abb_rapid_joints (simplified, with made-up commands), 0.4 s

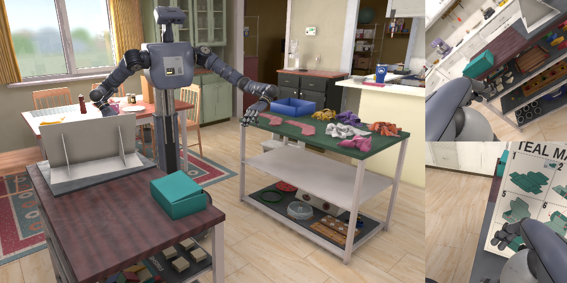R joints -51 27 49 130 81 -68 -5, 251 -375 973, -3 46 -89, 100 -5 -6, 50, tips 15 14 124, 24 79 125, 7 80 125, -10 40 66, -22 39 59. L joints 47 36 -35 63 97 -76 -73, 610 232 982, 6 -25 -97, -23 94 -26, 96, tips 15 11 123, 21 -104 125, 4 -104 126, -12 -105 122, -27 -100 105. Torso joints 810. Base. Camera 1918 -686 1468, -83 43 -34, 47 88 -2
T_ROB_R: MoveAbsJ [-50.8,26.6,48.5,129.7,80.7,-67.6,-4.5], v10, fine, tool0;
T_ROB_R: g_MoveTo 50.0;
T_ROB_R: Set_thumb [15.1,14.3,124.2];
T_ROB_R: Set_index [23.6,79.1,125.2];
T_ROB_R: Set_middle [6.5,79.5,125.3];
T_ROB_R: Set_ring [-10.0,40.4,66.2];
T_ROB_R: Set_little [-21.6,39.0,59.5];
T_ROB_L: MoveAbsJ [46.7,36.0,-34.7,62.6,97.5,-76.0,-73.1], v10, fine, tool0;
T_ROB_L: g_MoveTo 96.0;
T_ROB_L: Set_thumb [15.3,11.0,123.4];
T_ROB_L: Set_index [21.1,-104.2,124.6];
T_ROB_L: Set_middle [4.1,-104.4,125.6];
T_ROB_L: Set_ring [-12.2,-104.5,121.7];
T_ROB_L: Set_little [-27.4,-99.8,104.7];
Set_torso [810.3];
Set_base [0.0,0.0,0.0];

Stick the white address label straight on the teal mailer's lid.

T_ROB_R: MoveAbsJ [-49.3,18.9,62.3,116.1,93.7,-73.3,-31.7], v300, fine, tool0;
T_ROB_R: g_MoveTo 50.1;
T_ROB_R: Set_thumb [14.5,14.6,124.2];
T_ROB_R: Set_index [23.6,79.7,124.9];
T_ROB_R: Set_middle [6.5,79.7,125.3];
T_ROB_R: Set_ring [-10.0,40.4,66.3];
T_ROB_R: Set_little [-21.4,39.0,59.6];
T_ROB_L: MoveAbsJ [46.6,36.0,-34.7,62.5,97.4,-75.9,-73.2], v10, fine, tool0;
T_ROB_L: Set_thumb [15.5,10.2,123.8];
T_ROB_L: Set_index [21.2,-103.9,124.7];
T_ROB_L: Set_middle [4.1,-104.6,125.5];
T_ROB_L: Set_ring [-12.2,-104.2,121.7];
T_ROB_L: Set_little [-28.3,-103.0,102.6];
Set_torso [811.4];
